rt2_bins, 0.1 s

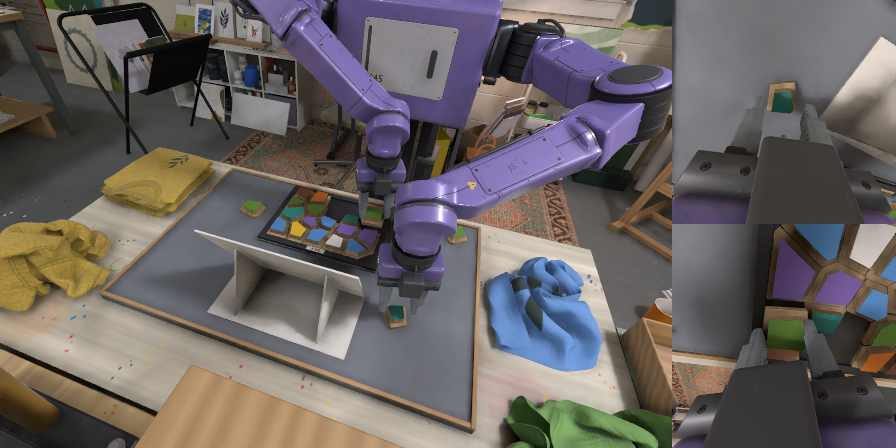R 348 29 68, 0 0 -100, 41 -91 0, 45. L 564 141 63, 0 0 -100, 30 -95 0, 43. Base. Camera 930 149 552, -70 -25 -67, -37 93 4

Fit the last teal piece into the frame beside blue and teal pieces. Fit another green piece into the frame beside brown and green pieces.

0 128 128 123 128 128 128 141 128 127 125 128 128 128 138 128 128 128
